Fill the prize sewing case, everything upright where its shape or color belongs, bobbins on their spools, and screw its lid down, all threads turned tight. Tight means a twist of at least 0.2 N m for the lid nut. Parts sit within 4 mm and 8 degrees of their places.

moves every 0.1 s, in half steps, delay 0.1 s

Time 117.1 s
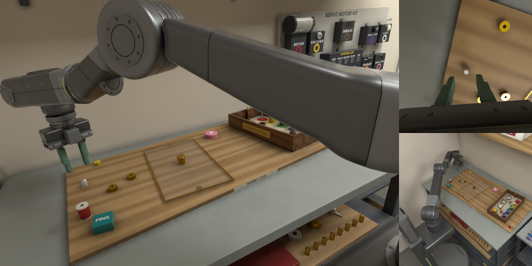C522 R404576395500600500563500577039e478497343

hold
hold
R504496501
R506496502
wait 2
R504498498
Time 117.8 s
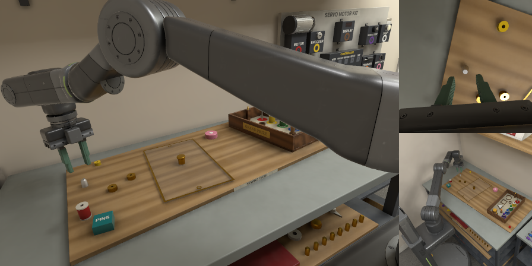C522 R405576396500600500563500577039e479497343

hold
R503500500500500500492
R503510500
R503526500
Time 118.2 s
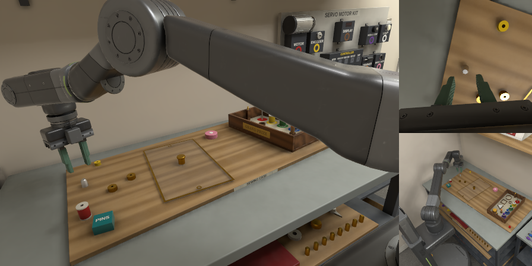C522 R405576395500600500563500577039e479497343

R501544498
R502550497
R504538498
R503522500
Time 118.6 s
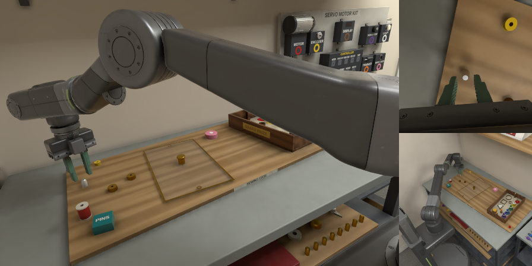C522 R405585395500600500563500577031e478501343

R503512500
R503504500
R503498500
R503498500500500500481
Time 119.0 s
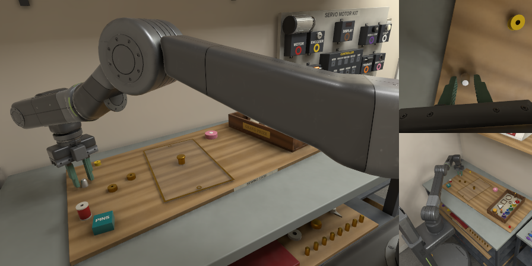C522 R405589395500600500563500577031e477503344

hold
hold
hold
hold
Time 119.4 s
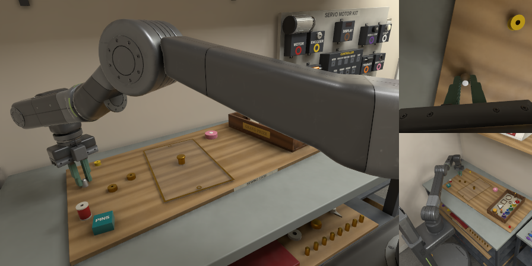C522 R405589395501600500563500577016e477503344

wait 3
R506484499
R512474504
R533470516
R558476532
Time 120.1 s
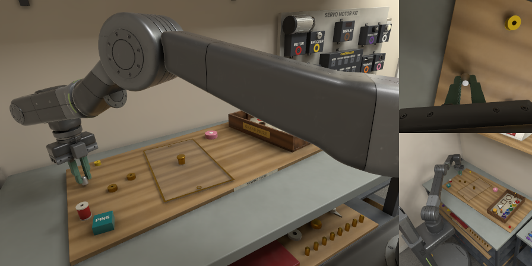C522 R405586396500600500563500577016e478501344

R582478546
R598482555
R605484560
R605486560
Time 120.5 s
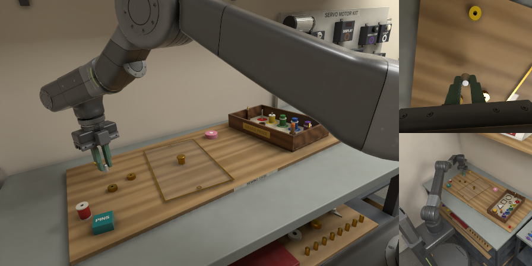C522 R422582405500600500563500577016e486486349

R605488560
R605488560
R605488560
R605486560
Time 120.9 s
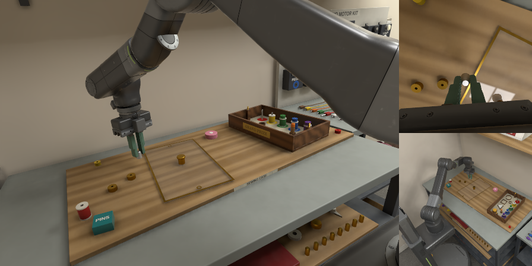C522 R444580418500600500563500577016e498476357

R605486560
R605488560
R605488560
R605488560
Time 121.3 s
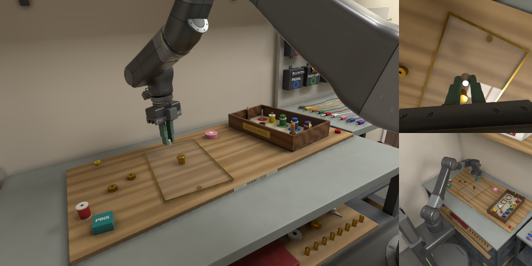C522 R467577431500600500563500577016e509470364

R603486559
R603486559
R603488559
R603488559
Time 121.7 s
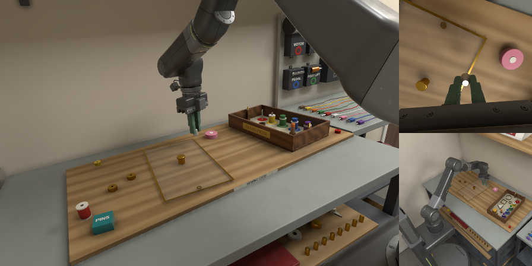C522 R490575444500600500563500577016e521467372

R603488559
R605488560
R605488560
R603488559
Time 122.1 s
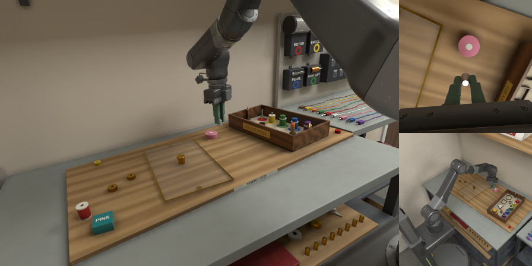C522 R512572457500600500563500577016e533467379

R601488558
R601488558
R600488559
R595492556
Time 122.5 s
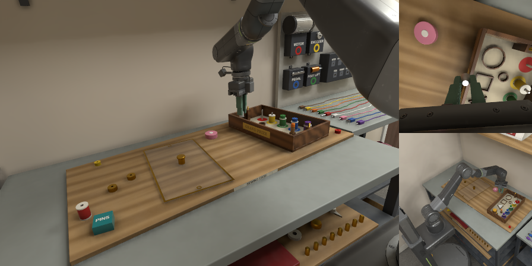C522 R535570470500600500563500577016e545471387

R582502546
R565516536
R541536522
R520548510
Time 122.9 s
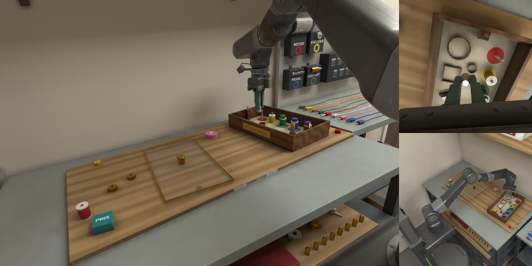C522 R553571481500600500563500577016e554479394

R506548502
R501540498
R500522497
R500506497
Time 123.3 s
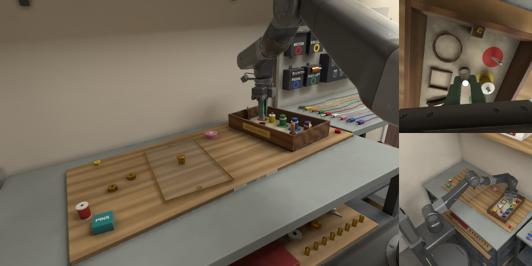C522 R556581482500600500563500577016e555485397

hold
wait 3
R498498496
R496498495
hold
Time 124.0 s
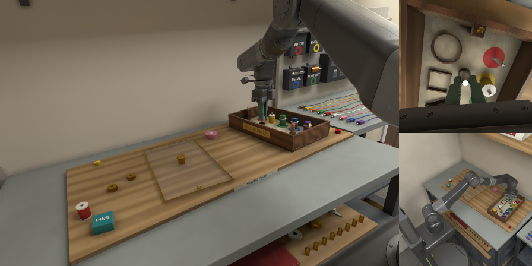C522 R556582482500600500563500577016e555486397

hold
hold
R498506499
R497512498
R497514498
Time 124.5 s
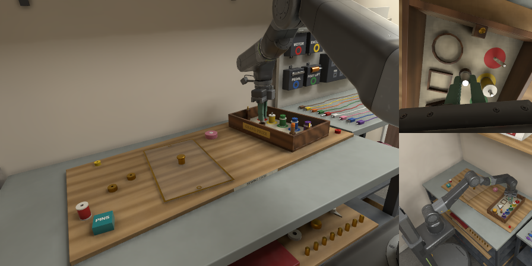C522 R556583482500600500563500577016e554486397

R500510497
R500508497
R500504497502500501510
R500500497500500500509
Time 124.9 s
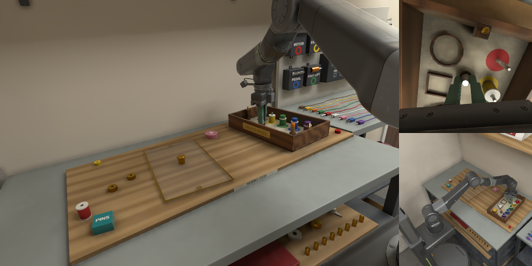C522 R556586482500600500563500577016e554487398

R501498498500500500500
hold
R500498497
hold
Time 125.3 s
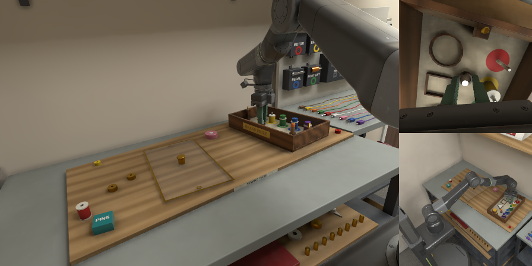C522 R556586482500600500563500577025e554487398

hold
hold
R500480497
R500462497500500500503
R495446497
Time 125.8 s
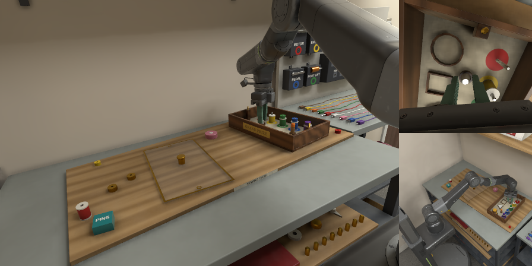C522 R556584482500600500563500577025e554487398

R485442494500498500512
R467450488500496500500
R447466482500492500518
R423480474500488500500
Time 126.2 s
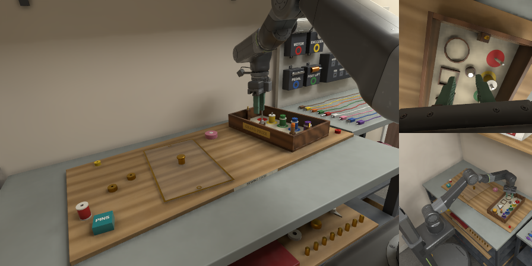C522 R551573480500600500562500579047e553481394

R404490469500488500507
R392498465500486500500
R388500464500484500500
R386500463500484500500
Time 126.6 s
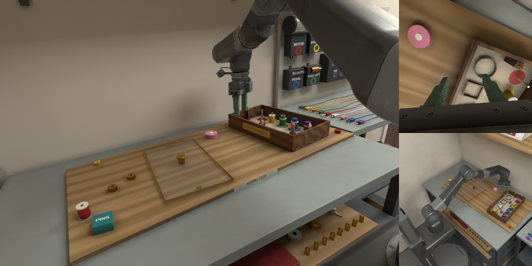C522 R529572474500600500553500585062e543477390

R388500464500486500500
R400504468500486500500
R417510472500488500500
R447516482499492502500
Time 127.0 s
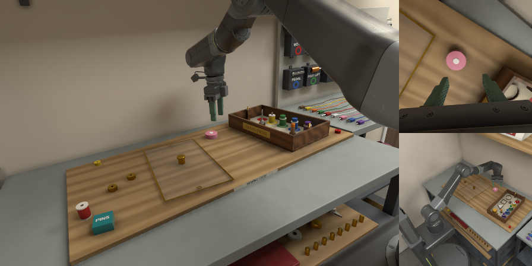C522 R506573468501600500544500590062e530478385

R474520491
hold
R500502497502500501500
hold
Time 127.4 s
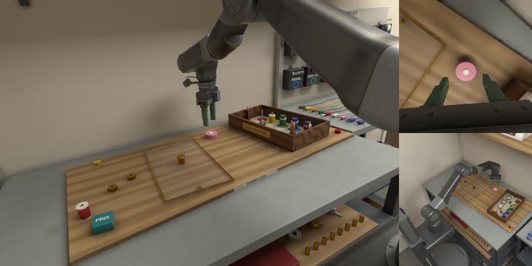C522 R500576466500600500542500591062e526481385

hold
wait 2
R503498500
hold
R503500500
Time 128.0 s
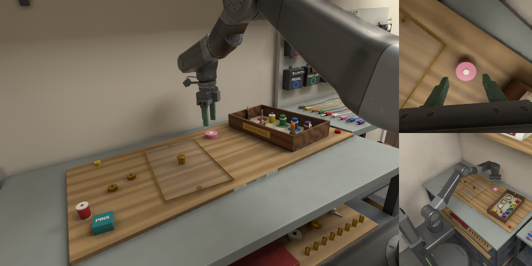C522 R501576466500600500541500591062e526481385

hold
hold
hold
R501508498
R504522498
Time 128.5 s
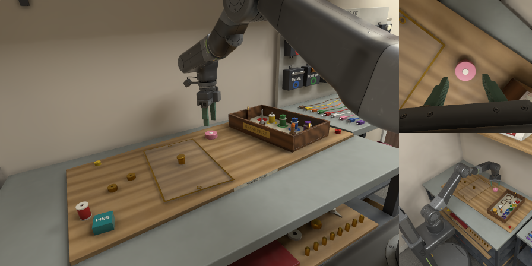C522 R501576466500600500541500591062e526481385

R504540498
R502548497
R501544498
R501528498
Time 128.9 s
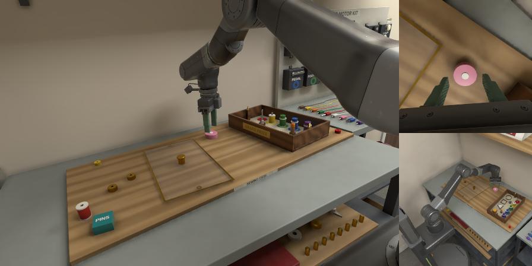C522 R501584466500600500542500591062e526484386

R501516498
R501506498
hold
R501498498500500500481
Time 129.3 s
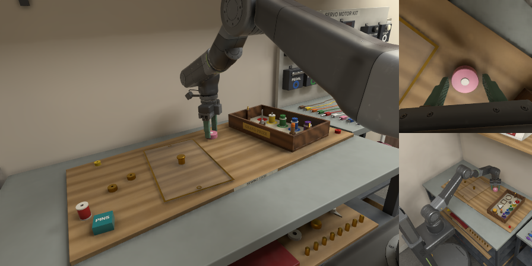C522 R501589467500600500541500591062e525487387

hold
hold
hold
hold
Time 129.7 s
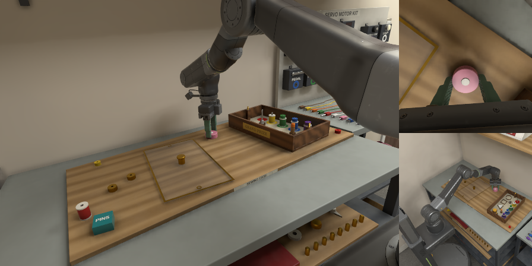C522 R501589467500600500541500591048e525487387

hold
R500480497
R501460498
R507444500
R517440504
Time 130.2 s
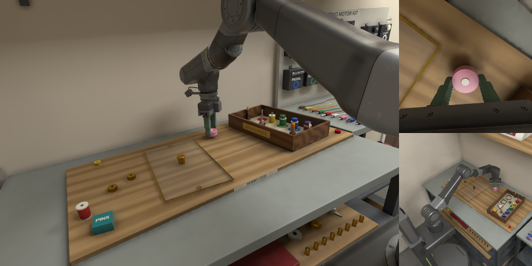C522 R501585467500600500541500591047e526485387

R536444516
R557456526
R580468540
R595478546
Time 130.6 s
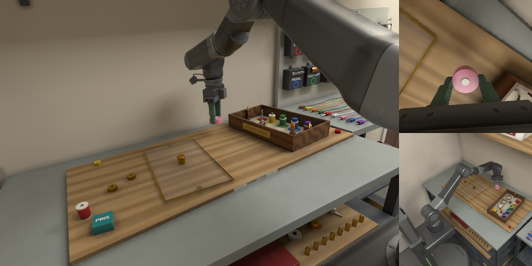C522 R509573470500600500541500591047e531480386

R602484550
R600488549
R585500539
R567514530
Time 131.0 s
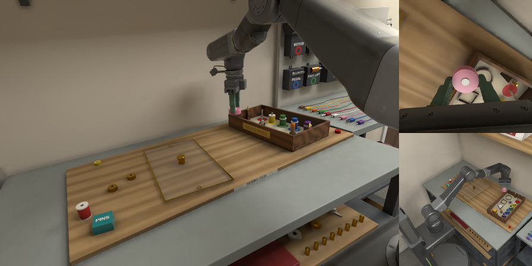C522 R530570481500600500541500591047e542483393

R540532519
R521548508
R506548502
R501540498
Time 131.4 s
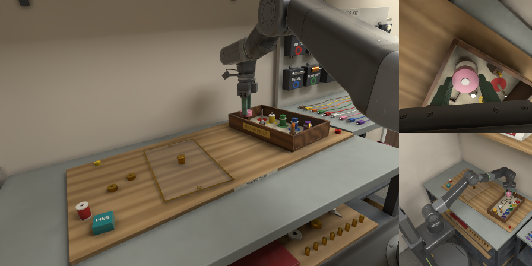C522 R540577485500600500541500591047e547490397

R500522497
hold
hold
hold
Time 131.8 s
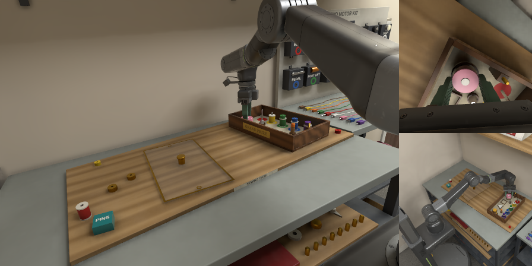C522 R541582485500600500541500591047e547492398

hold
hold
hold
R498498496
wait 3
R500504497
R502512497
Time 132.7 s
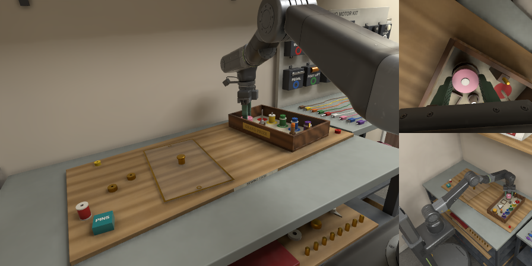C522 R540582485500600500542500591047e546492398

R502514497
R500512497
R500508497
R500504497500500500510
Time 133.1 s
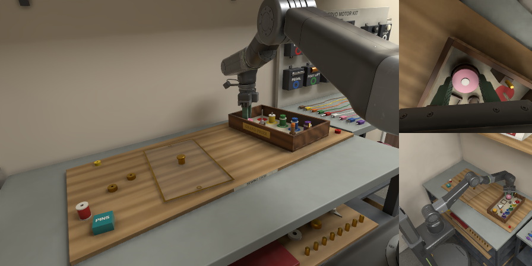C522 R540585485500600500542500591047e546493398

R500500497500500500509
hold
hold
hold
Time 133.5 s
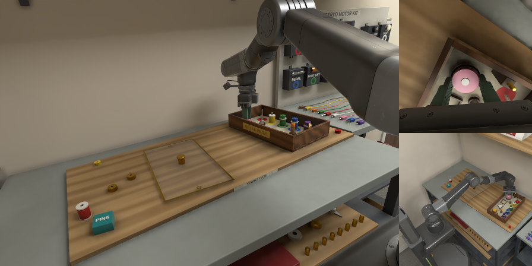C522 R540586485500600500542500591049e546494399

hold
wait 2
R501480498
R501460498
R500438497
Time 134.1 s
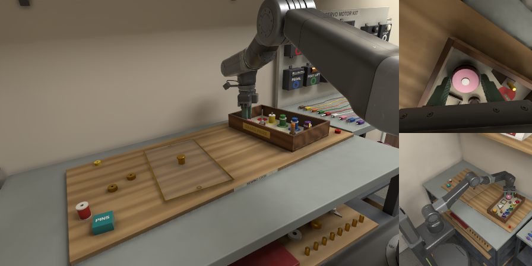C522 R540585485500600500541500591056e546493398

R496428492500500500496
R482436480
R468454465502500501489
R451472445502502501500
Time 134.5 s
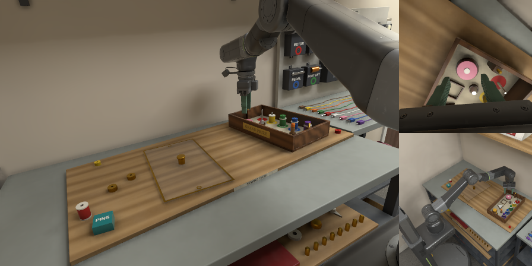C522 R539572484500600500542500591056e546485395

R437484430502502501494
R423494418500502503500
R419500413
R419502410500502503500
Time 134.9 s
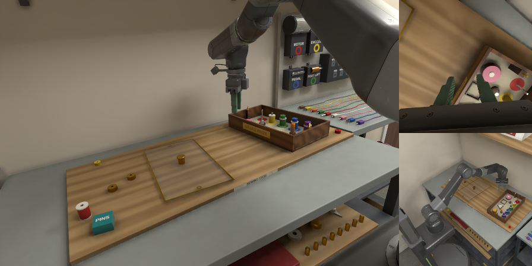C522 R525568470498600501543500590040e540471385

R418502412500504503500
R419500413500504503500
R421502411500502503500
R419502410500502503500
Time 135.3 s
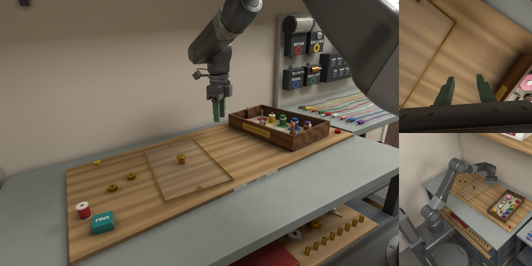C522 R507569451497600502545500589040e532462374

R418502412500502503500
R419502413500502503500
R421500411500502503500
R421500411500502503500
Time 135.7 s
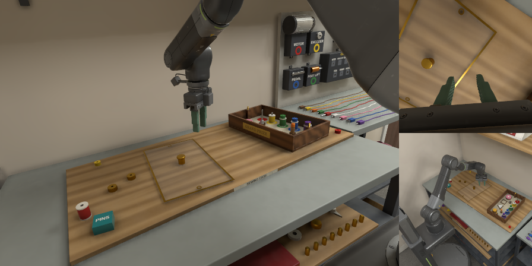C522 R489569432495600503546500589040e524456363

R419502413502502504500
R419502413502504504500
R421500411
R422500413500502503500
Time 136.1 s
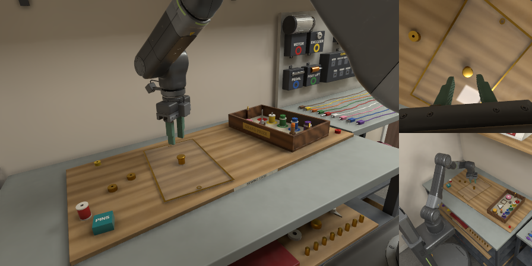C522 R471570414493600505548499588040e516453352

R421502414500502503500
R421502414500502503500
R419502413499502504500
R422502413499502504500
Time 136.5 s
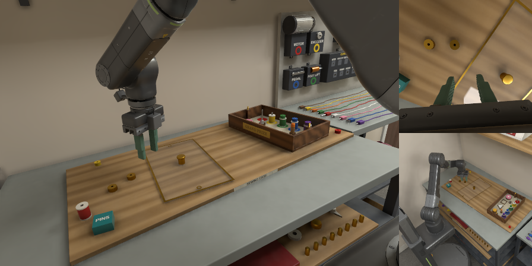C522 R452571395492600505550499587040e507453341

R422500413502502504500
R419500413502502504500
R421502414500504503500
R430508423500504503500
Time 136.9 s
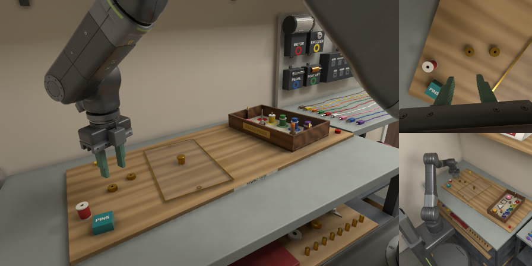C522 R434571376490599507551500586040e499455330

R442512434
R464516457
R485518480
R497512493
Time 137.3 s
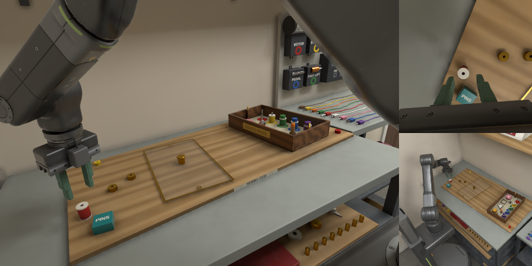C522 R421574362489599507553500585040e492460323

hold
hold
hold
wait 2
R506498502
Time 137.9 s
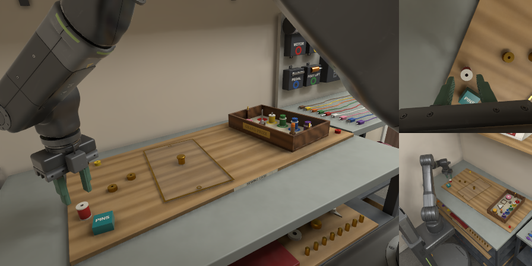C522 R420576362489599507553500585040e491461322

hold
hold
hold
R502506501
R500518503
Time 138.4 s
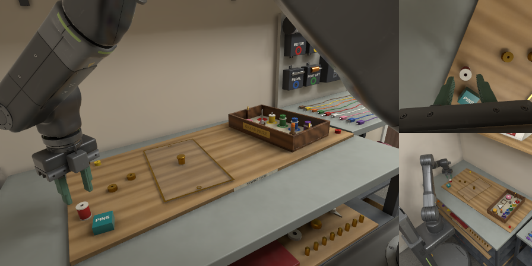C522 R421576362489599507553500585040e492461323

R499534502
R500544500
R503538500
R503524500
